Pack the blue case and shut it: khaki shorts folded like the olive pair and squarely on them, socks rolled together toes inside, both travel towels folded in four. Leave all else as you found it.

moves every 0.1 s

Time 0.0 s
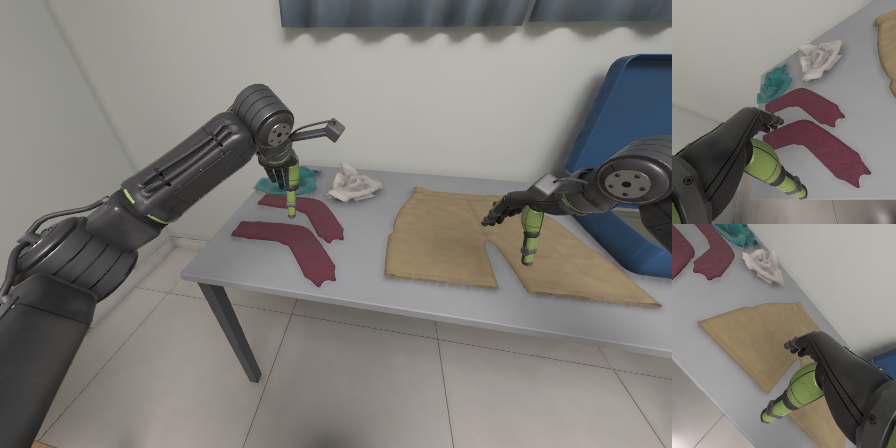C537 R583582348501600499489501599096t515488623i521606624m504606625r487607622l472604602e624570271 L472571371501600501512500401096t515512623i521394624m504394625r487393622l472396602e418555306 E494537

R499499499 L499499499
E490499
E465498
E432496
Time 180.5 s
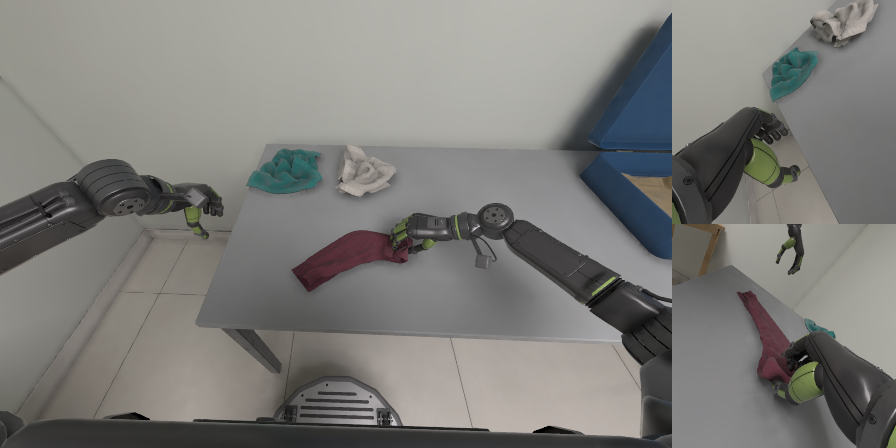C550 R542639348466594509410465524020t515529624i521564625m504566625r488561622l472563609e613590274 L424609346500600501490501401051t515486624i521420625m504420625r487420622l472417610e368564266 E501550

Rt499500500i500499500m500499500r500498500l500498500
Rt500505499i500497500m500499500
Rt500500501i500501500
Rt501505499i500498499m500498499r500499500l500499500
Rt501507498i500496499m500497499r500498500
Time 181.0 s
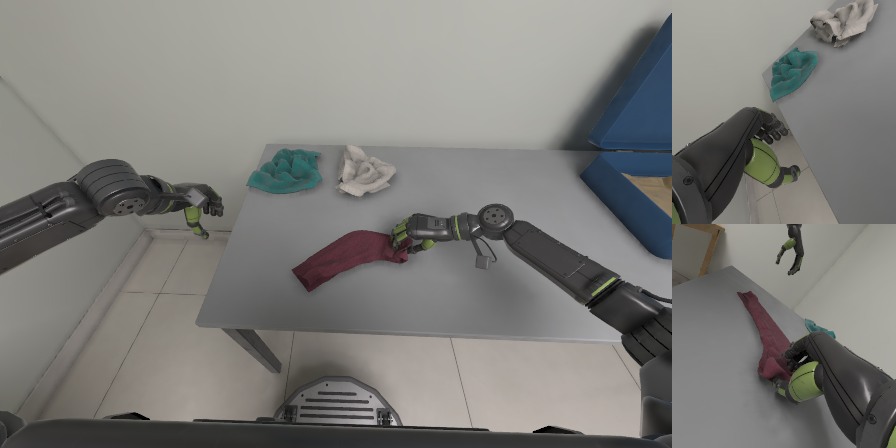C550 R542639347466594509410465524014t515534624i521562625m504564625r488560622l472562609e613590274 L424609346500600501490501401051t515486624i521420625m504420625r487420622l472417610e368564266 E501550

Rt500505499i500497500l500499500
Rt500501500i500499500m500499500
Rt500498501l501498500
Rt500498501m500500501r500499500
Rt500498501i500501501
Rr500499500l500499500
Rm500499500r500498500
Ri500499500l500499500
Rm500499500l500499500
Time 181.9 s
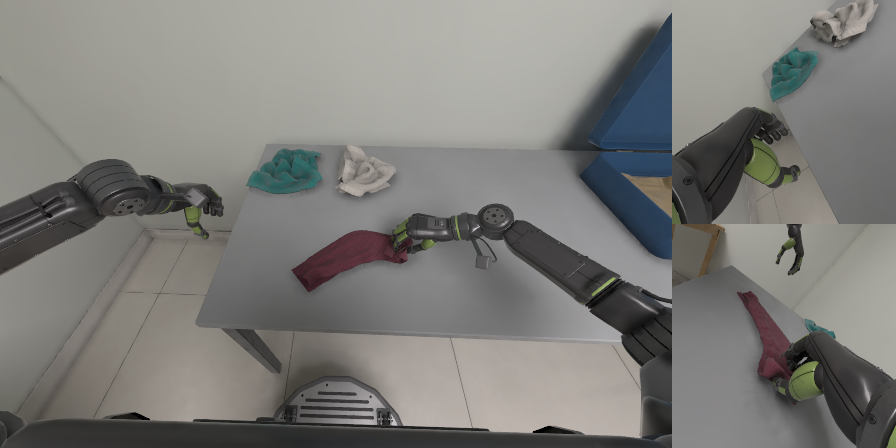C550 R542639347466594509410465524012t515534624i521561625m504561625r488556622l473558609e613590274 L424609346500600501490501401051t515486624i521420625m504420625r487420622l472417610e368564266 E501550

Rl500499500
hold
Ri500499500m500499500r500504500l500504500
R500499500500500499500t500503500i500498500r500499500l500499500
Rt500507498i500496499m500498499
R500498499499501499500t501512497i500494498m500497499
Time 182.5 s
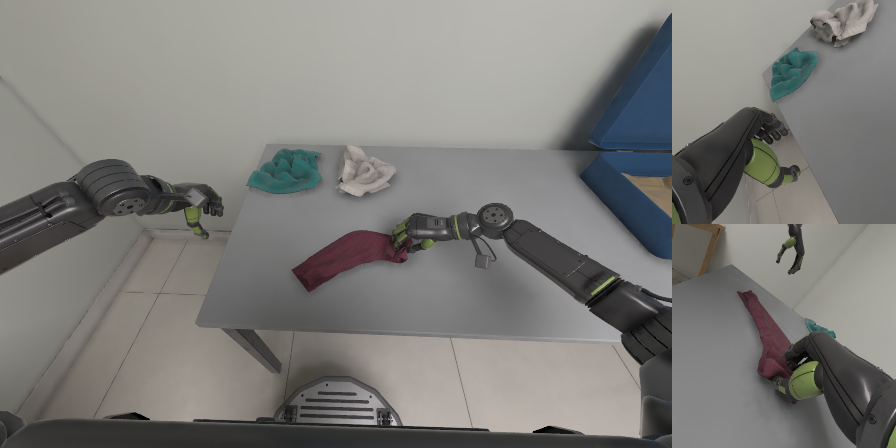C550 R542639348467594509409465524010t516535624i521559625m504560625r488557622l472559609e613590274 L424609346500600501490501401051t515486624i521420625m504420625r487420622l472417610e368564266 E501550

R500498499499501498500i500494498m500497499r500498500
R499498499498500495500l500499500
R498497499497500491500
R496495500497500488500t501508497m500498499l500499500
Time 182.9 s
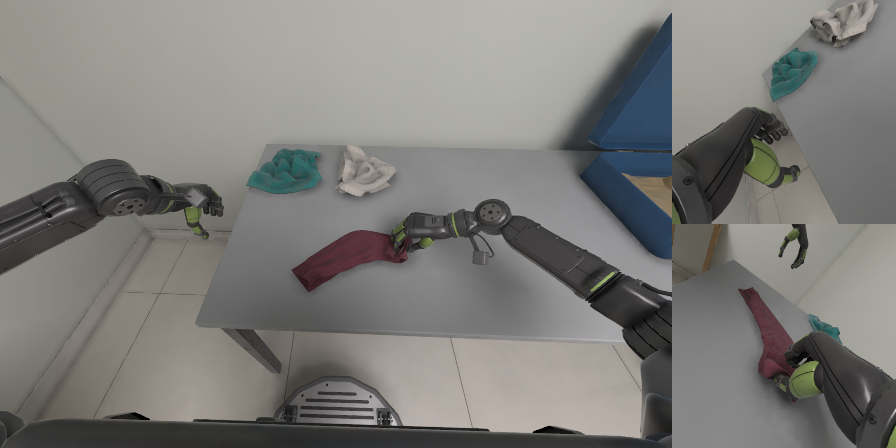C550 R542639347474596506407473526004t515539623i521558625m504559625r488554622l472556609e613588276 L424609346500600501490501401051t515486624i521420625m504420625r487420622l472417610e368564266 E501550

R496493500497500486500r500499500
R495492500496500486500
R496491500496500487500m500498500
R495492500497500487500e493486518
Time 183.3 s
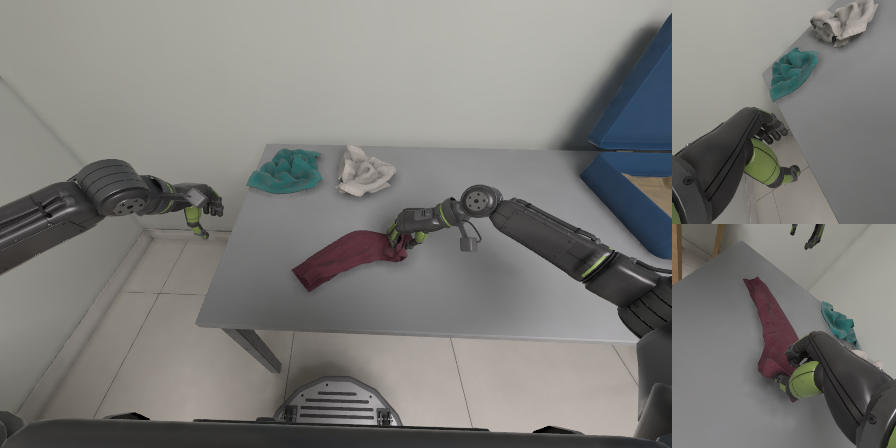C550 R541636348494600501404494526003t515540623i521558625m504558624r488554622l472556609e611583283 L424609346500600501490501401051t515486624i521420625m504420625r487420622l472417610e368564266 E501550

R495493501497500487500
R494493501496500487500i499494498
R493494501496500487500
R493494501497499487500
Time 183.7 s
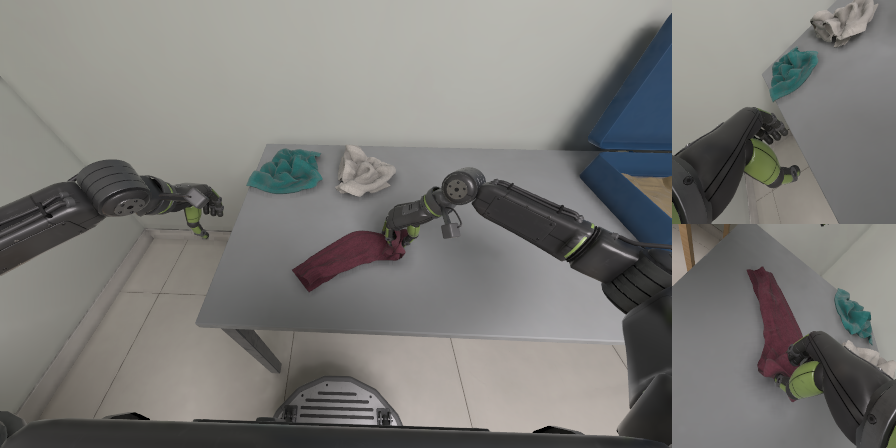C550 R539634348514599496405514526003t515539623i521557625m504558625r488554622l472556609e606578291 L424609346500600501490501401051t515486624i521420625m504420625r487420622l472417610e368564266 E501550

R493494501497499487500
R492495501497500487500
R492496501497500487500
R492497501496500487500
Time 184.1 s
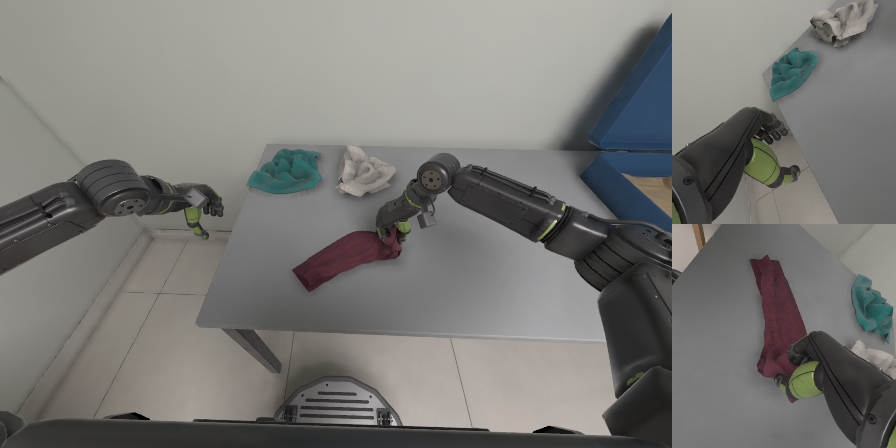C550 R536632349533594491409534525003t515539623i521557625m504558625r488554622l472556609e598575299 L424609346500600501490501401051t515486624i521420625m504420625r487420622l472417610e368564266 E501550

R492498502496500487500
R491499501497500487500
R492499501497500487500
R492500501497500488500
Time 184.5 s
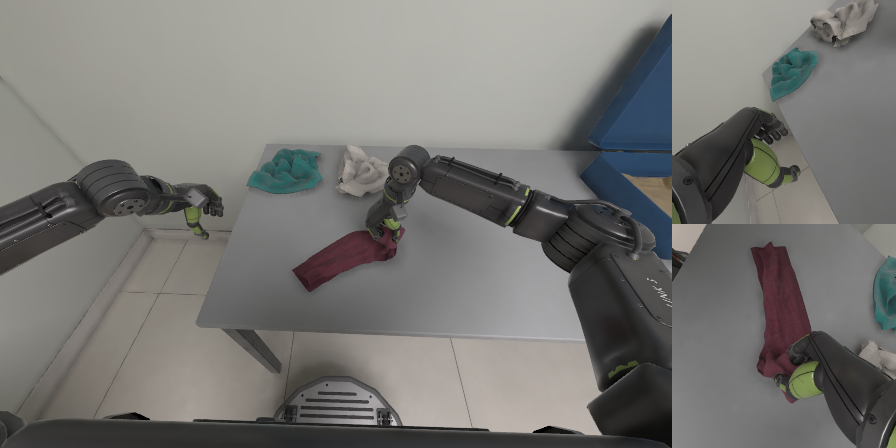C550 R533631350548587487416550523003t515539623i521557625m504558625r488554622l472556609e588573307 L424609346500600500490501401051t515486624i521420625m504420625r487420622l472417610e368564265 E501550

R492500502497500488500
R492500502496500487500
R492500502496500487500
R492501501497499488500
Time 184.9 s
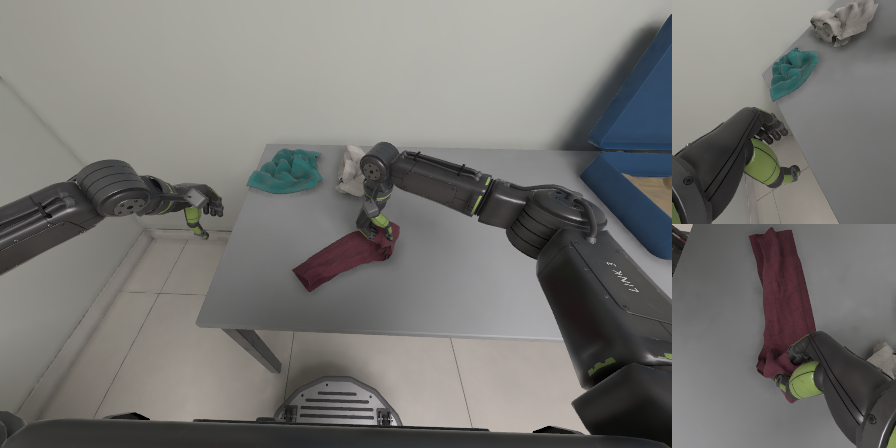C550 R530631351566573482429568519003t515539623i521557625m504558625r488554622l472556609e575571312 L424609346500600501490501401051t515486624i521420625m504420625r487420622l472417610e368564265 E501550

R493501500498499489500l500499500
R494502500498499489500
R495503501498498489500
R495504501497498489500
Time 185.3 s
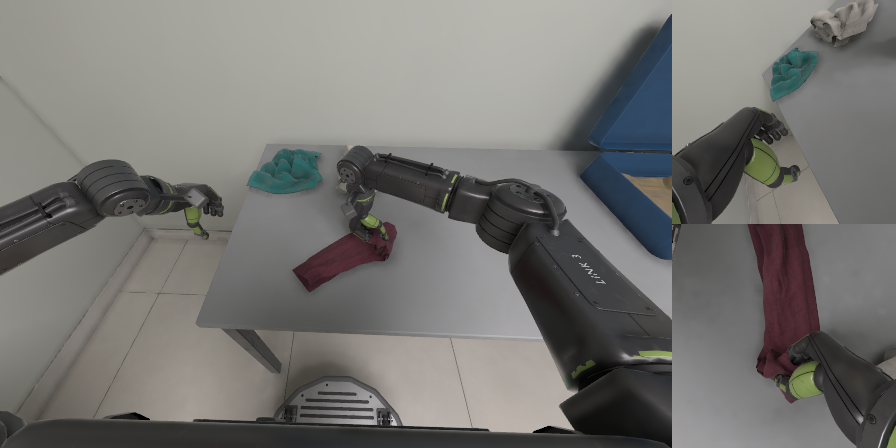C550 R528632351577560481442580515003t515539623i521557625m504558625r488554622l472555609e564570315 L424609346500600501490501401051t515486624i521420625m504420625r487420622l472417610e368564266 E501550

R495504501497499489500
R495503500498499491500
R497503499499499493500
R499501499499499496500
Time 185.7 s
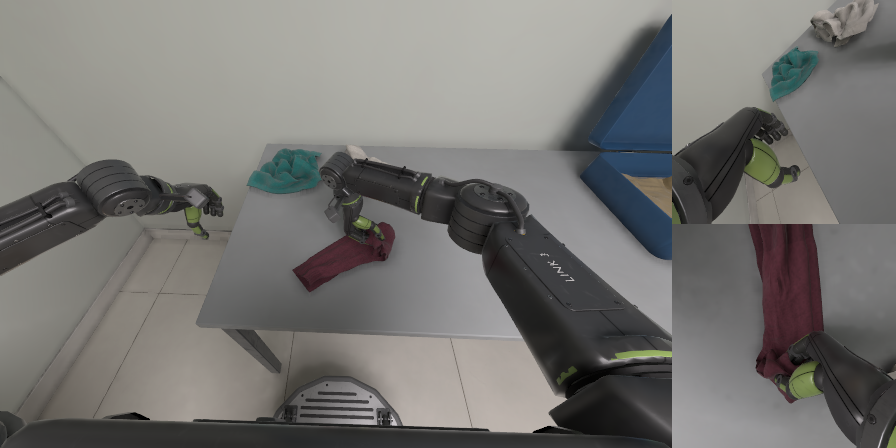C550 R526633352585548480453588512003t515539623i521557625m504558625r488554622l472555609e553571315 L424609345500600500490501401051t515486624i521420625m504420625r487420622l472417610e369564265 E501550

R500500499
hold
hold
R500499499501500501500
R500500500501500503500m500498499
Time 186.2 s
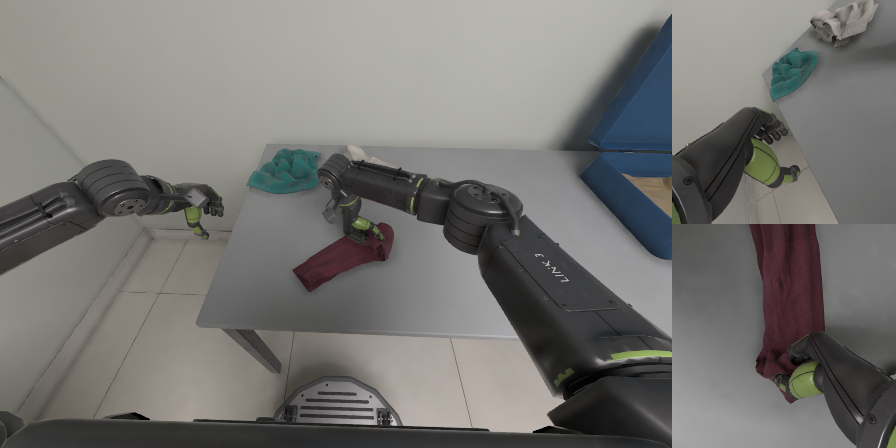C550 R525633352586548480454588511003t515539623i521557625m504558625r488554622l472555609e552571315 L425609346500600501489501401051t515486624i521420625m504420625r487420622l472417610e369564266 E501550

R499500500501500505500t501505498i500497499r500501500l500502500
R499500499501500506500t500499500i500501500m500501500r500505500l500506500
R498500499501500507500t500495501i500503501m500502501r500507500l500507500
R498500500502500507500t500492502i500505501m500505501r500508500l500507500
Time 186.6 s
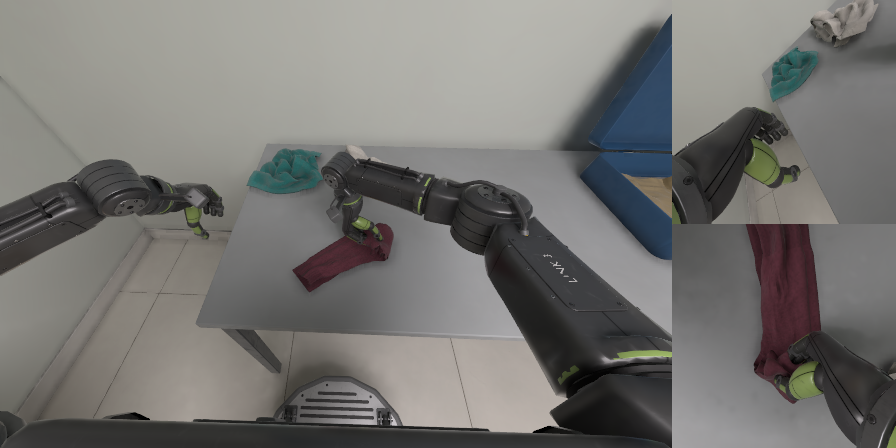C550 R525634352582554481448584512005t515538623i521558625m504558625r488557622l472559609e556572315 L424609346500600501490501401051t515486624i521420625m504420625r487420622l472417610e369564266 E501550

R499500500502501507500t500492501i500505500l500505500e508498501
R498500500502500507500i500504500m500504500r500504500l500505500
R498499500502500509500
R498499500503500511500t500497500i500503500m500503500r500503500l500504500
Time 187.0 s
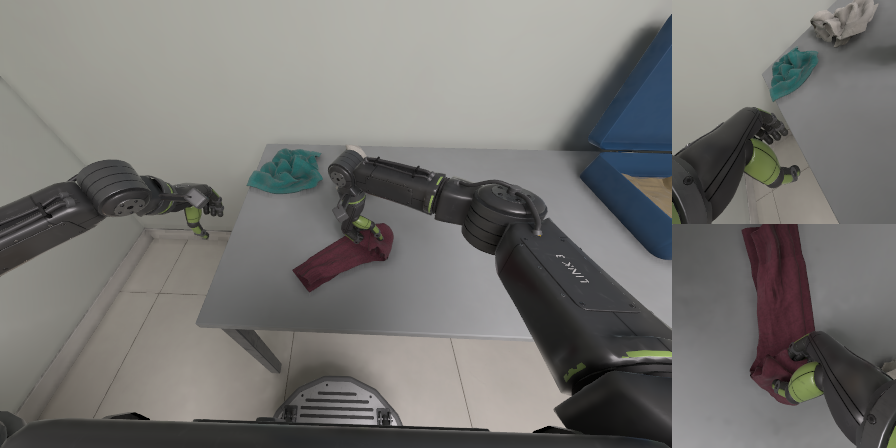C550 R523635353575564483437577515019t515530625i521564625m504564625r488564622l472566609e561571315 L424609346500600501490501401051t515486624i521420625m504420625r487420622l472417610e369564265 E501550

R499499500503500512500t500498500
R499499499503500513500t500497500i500503500m500503500r500504500l500503500
R498499499503500513500
R498499500503500513500t500497500i500503500m500503500r500503500l500503500
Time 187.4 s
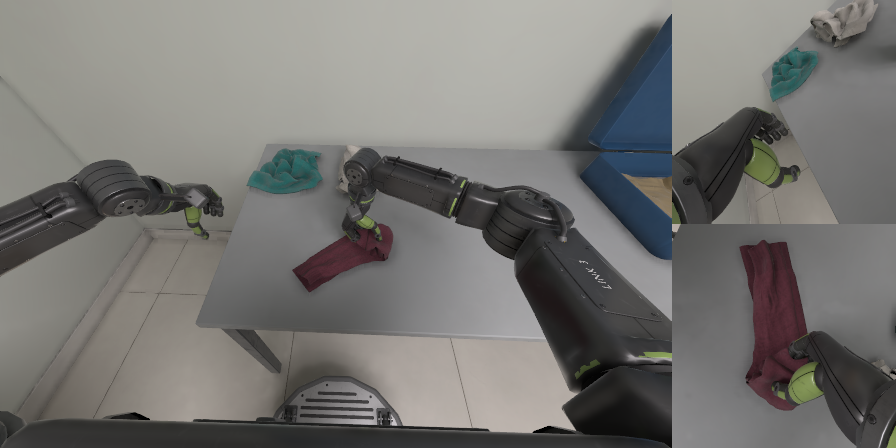C550 R521636353561578486424563518025t515527625i521567625m504567625r488568622l472570609e570573313 L424609346500600501490501401051t515486624i521420625m504420625r487420622l472417610e368564265 E501550

R498498500503500513500
R499498499503500513500t500496500i500504500m500504500r500503500l500504500
R499499499502500511500
R499499500502500509500t500496500i500504500m500504500r500504500l500504500
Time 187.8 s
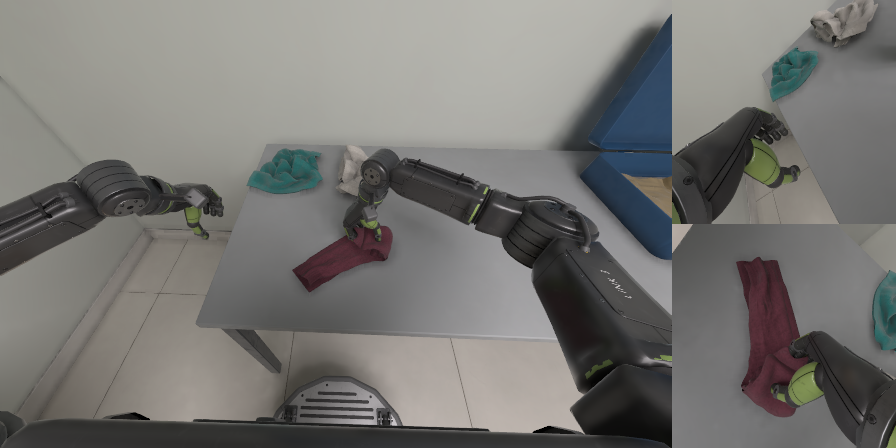C550 R519636353546588489414547520033t515523624i521571625m504571625r488571622l472574609e577576310 L424609346500600501490501401051t515486624i521420625m504420625r487420622l472417610e368564266 E501550

R498499500502500508500
R498498500502500508500t500496500i500504500m501504500r500504500l500503500
R498498500502501509500
R499499499502501508500t500496500i500503500m500503500r500503500l501503500
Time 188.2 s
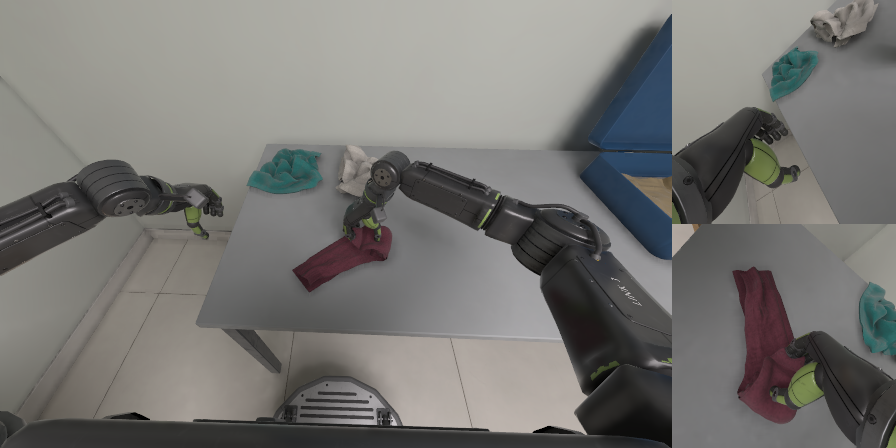C550 R518636354535593492409536521041t515519624i521575625m504575626r488576622l472577609e582578308 L424609346500600501490501401051t515486624i521420625m504420625r487420622l472417610e368564265 E501550

R499498499502500508500
R500496499502500508500t500497500i500502500m500502500r500502500l500503500
R500491500502500507500e509499496
R501486500501500506500i500502500m500502500r500502500l500502500e508495498
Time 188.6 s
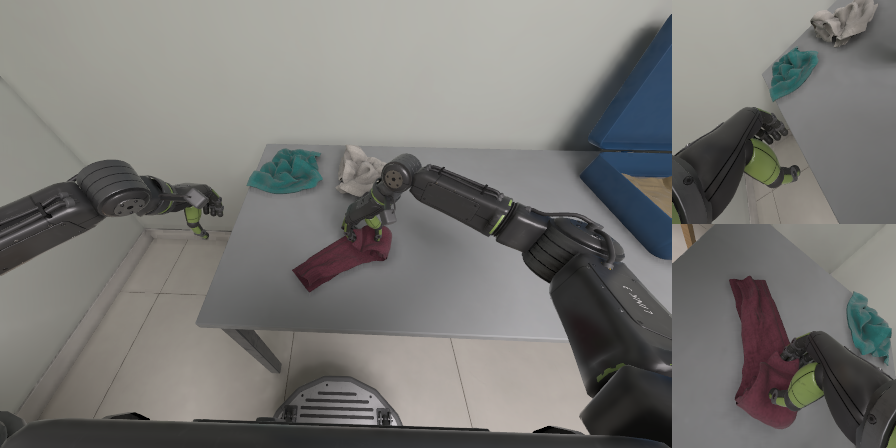C550 R517634354524597494406525522047t514516624i521578625m504578626r488578622l472581609e586579305 L424609346500600501490501401051t515486624i521420625m504420625r487420622l472417610e368564265 E501550

R500483499501500506500t501499500
R501484499502500507500t501497500i500503500m500503500r500503500l500503500
R502486499502500507500l500502500
R504489498501500506500t500496500i500504500m500504500r500504500l500504500
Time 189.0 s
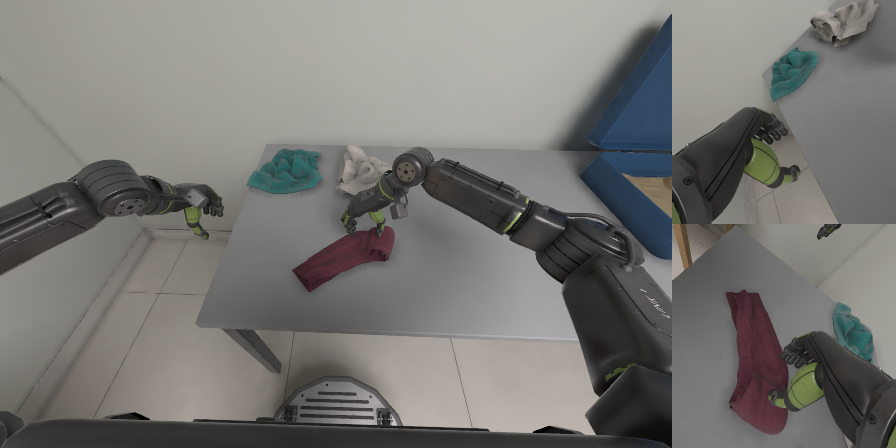C550 R516628354514599497404515523052t515513624i521580625m504581626r488581622l472584609e590578304 L424609346500600501490501401051t515486624i521420625m504420625r487420622l472417610e368564266 E501550

R505491498501500506500
R507493497502500506500t500495500i500504500m500504500r500505500l500504500
R509494497502500506500
R510495497501500506500t500496500i500503500m500503500r500503500l500502500
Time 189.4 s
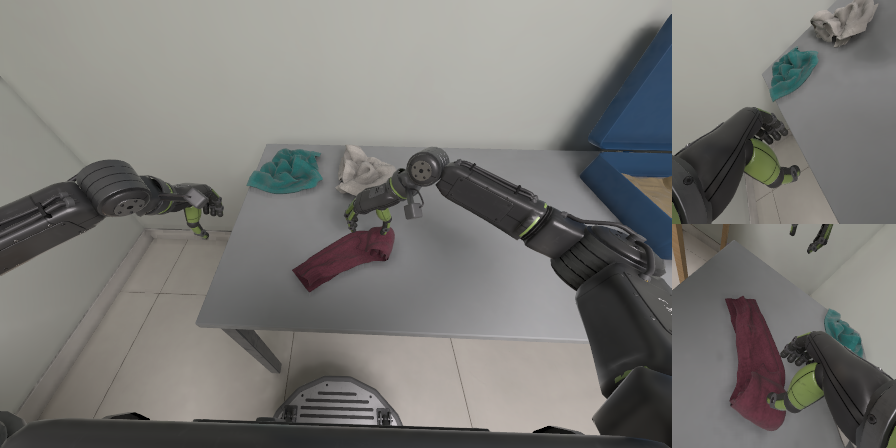C550 R518625354507600499403507523060t515509624i521584625m504584626r488585622l472588609e595579300 L424609346500600501490501401051t515486624i521420625m504420625r487420622l472417610e368564265 E501550

R509496497501500505500t500498500
R507497498501500504500
R504499498
hold
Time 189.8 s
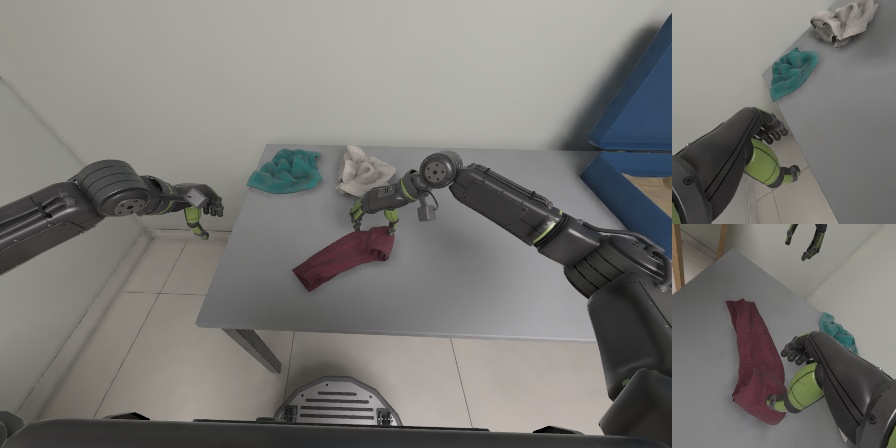C550 R521624353500600500403500523065t515507625i521586625m504586626r487587622l472589609e598580297 L424609346500600501490501401051t515486624i521420625m504420625r487420622l472417610e368564266 E501550

hold
R503500499500499500500t500498500i500502500m500502500r500502500l500502499
R506502498500498501500t500494500i500506500m500506500r500506500l500505498
R510505497500497502500
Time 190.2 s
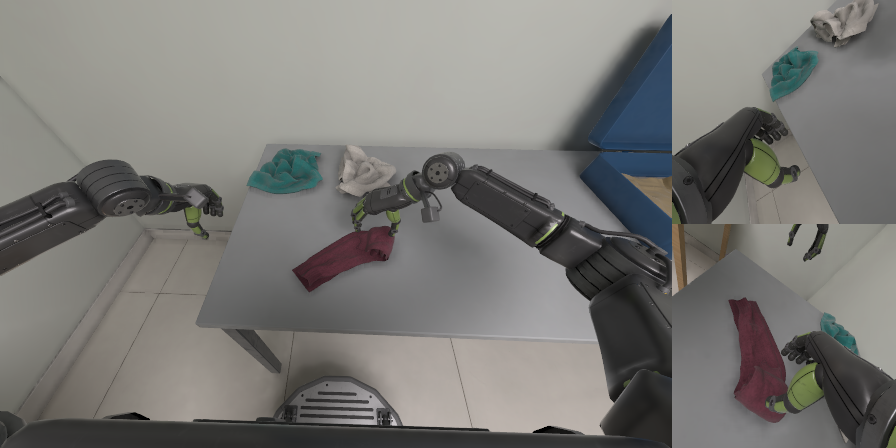C550 R523625353499600500402499521072t515503625i521591626m504590626r487591622l473590609e599580297 L424609346500600501490501401051t515486624i521420625m504420625r487420622l472417610e368564266 E501550

R512507496501495502500t500495500i500505500m500505500r500505499l500506498
R511509497501495502500t500494500i500506500m500506500r500506499l500507497
R508510497501495502500t500494500i500506500m500506500r500506500l500507497
R505512498500496502500
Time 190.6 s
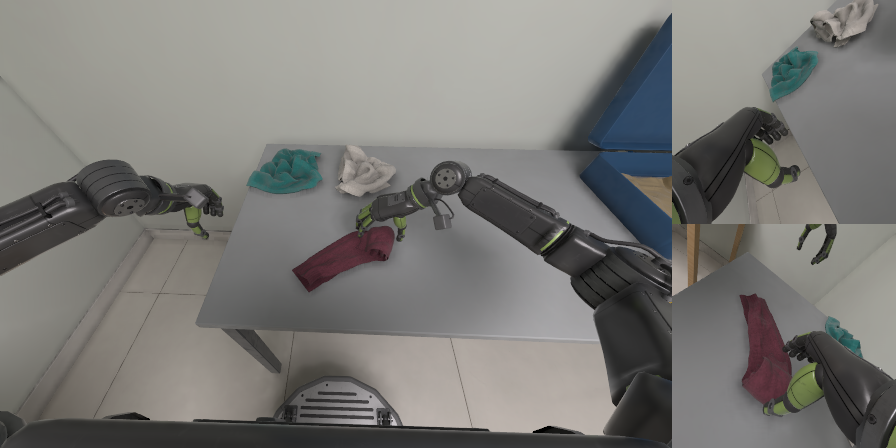C550 R526630352496600501401496514087t515496625i521598626m504598626r487598622l473598606e601583294 L424609346500600501490501401051t515486624i521420625m504420625r487420622l472417610e368564266 E501550

R503513499500498501500
R501513499
R500513499
R500511499
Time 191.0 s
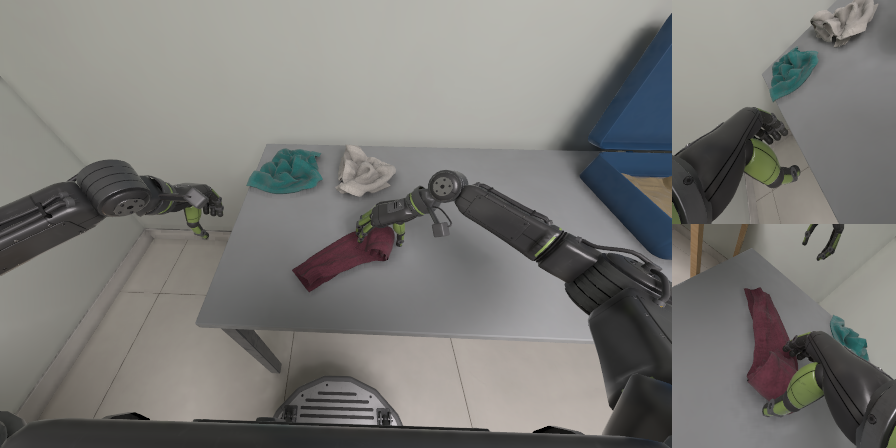C550 R527635352495600500401495513088t515495625i521599626m504598626r487599622l472599605e600586293 L424609346500600501490501401051t515486624i521420625m504420625r487420622l472417610e368564266 E501550

R500507499
R501503499
hold
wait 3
R500500500
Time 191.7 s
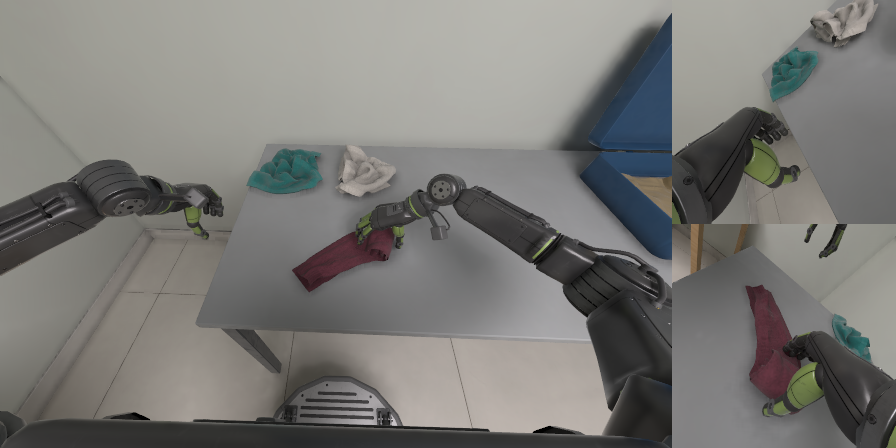C550 R527637351495600500401495513088t515495625i521599626m504598626r487599622l472599605e600587293 L424609346500600501490501401051t515486624i521420625m504420625r487420622l472417610e368564266 E501550

R500502500
R500504499
R501505499
R501505499
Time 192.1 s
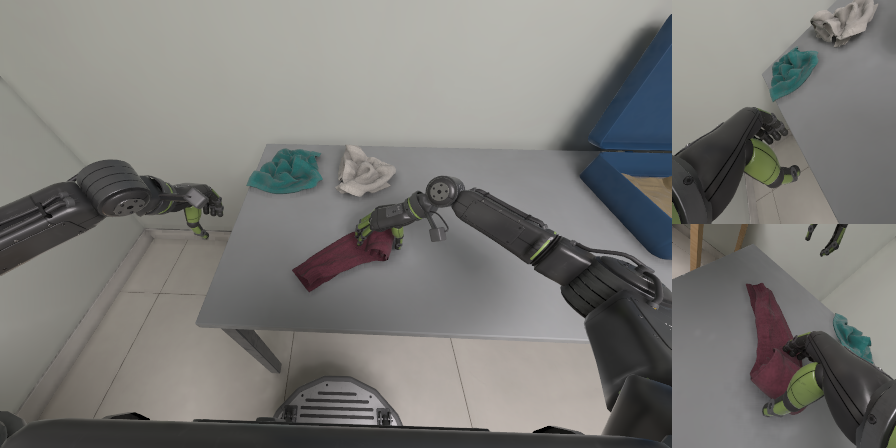C550 R527639352495600501401495513088t515495625i521599626m504598626r487599622l472599605e599587293 L424609346500600501490501401051t515486624i521420625m504420625r487420622l472417610e368564266 E501550

R500503499500499501500
R500501499
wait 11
R501499499t500501500i500499500m500499500r500499500l500499501
Rt500504501i500498501r500495500l500496502
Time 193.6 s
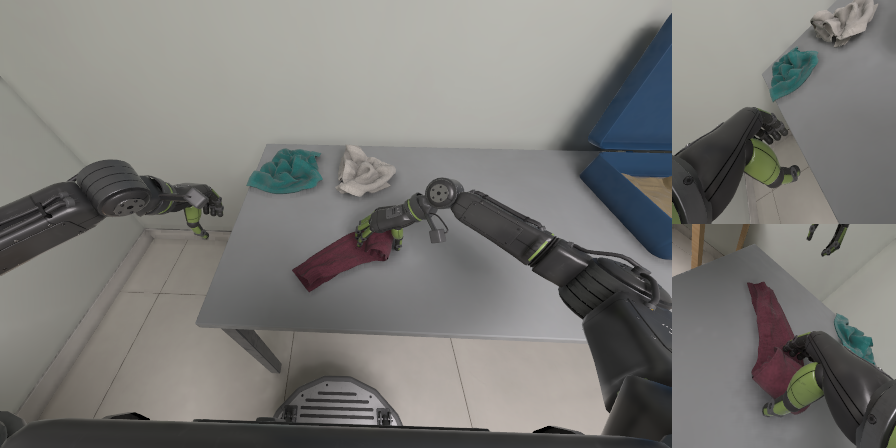C550 R527640352495600500401495512088t515495625i521598626m504598626r487599622l473599605e599588292 L424609346500600501490501401051t515486624i521420625m504420625r487420622l472417610e368564266 E501550

R502499499t500503500i500497500m500497500r500497500l500498501
R503499499t500503500i500499500m500500499r500496500l500497501e503496500
Ri500498499m500496499
R502499499501501500500t500503500i500497500m500495500r500496500l500498501
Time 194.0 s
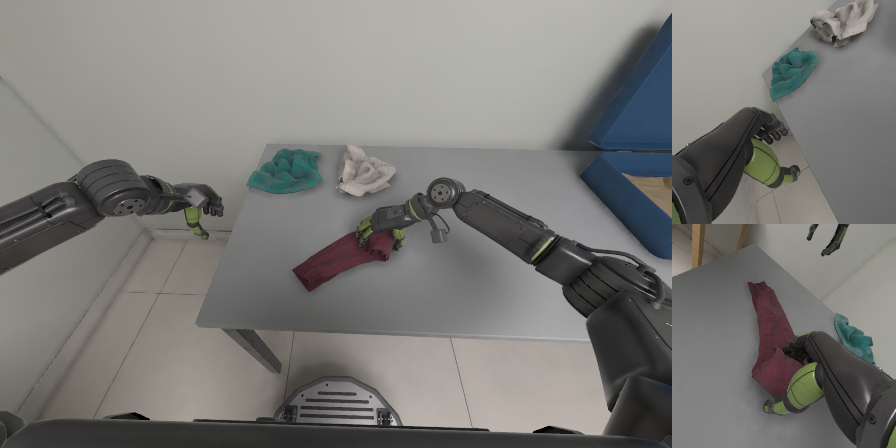C550 R527640352495600500401495512082t515499625i521596626m504597625r487594622l473595607e599587293 L424609346500600500490500401051t515486624i521420625m504420625r487420622l472417610e368564266 E501550

R502499499i500496500l500498501
R503499498t500503500i500495500m500495501r500496500l500496502
Rt500502500m500497500l500497501
Rt500502500i500496500m500496500r500496500l500496501
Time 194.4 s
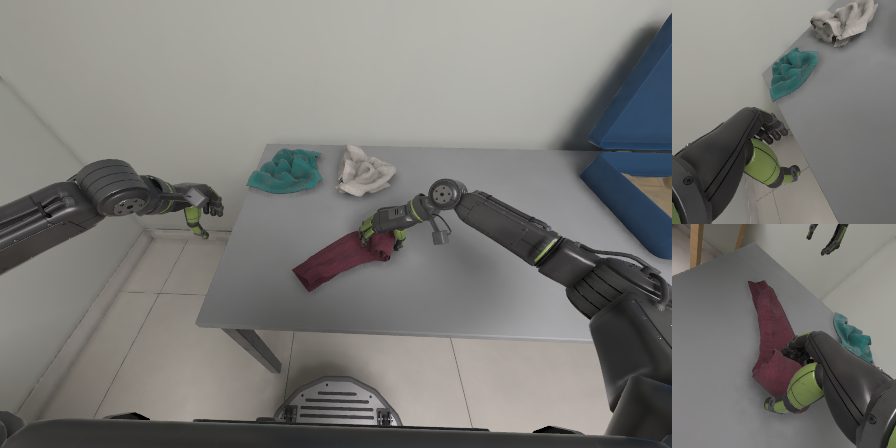C550 R528640351495600501401495513073t515502625i521591626m504590626r487590622l472592608e600587292 L424609346500600501490501401051t515486624i521420625m504420625r487420622l472417610e368564266 E501550

R501499499500500501500t500502500i500496500
R502499499t500502500i500496500m500496500r500496500l500499500
R503499499500500501500t500502500i500496500
Rt500502500i500496500m500495500r500496500l499501499
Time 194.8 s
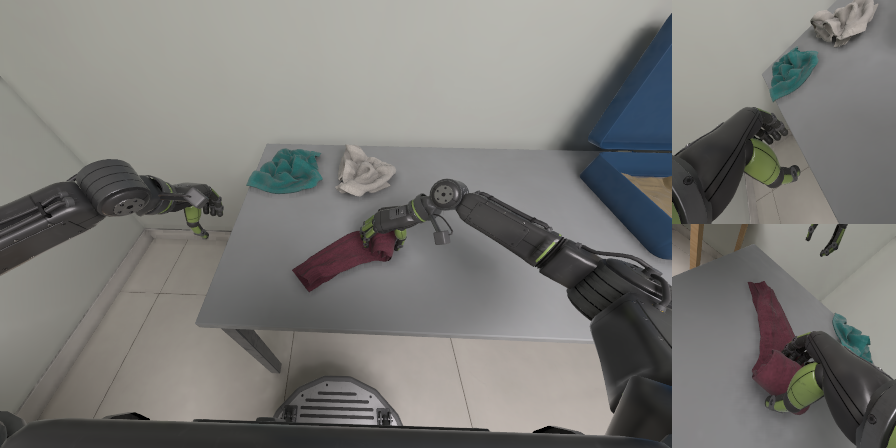C550 R528640351494600501401494513066t515505625i521586626m504586625r488586622l474584610e601587291 L424609346500600501490501401051t515486624i521420625m504420625r487420622l472417610e368564266 E501550

R502499499500500501500t500502500l499502499
Rt500508500i500496500m500496500r500496500l499503498
R501499499500500501500t500502500i500498500m500499500r500494500l499497498
Rt500506500i500495500m500497500r500494500l499495498
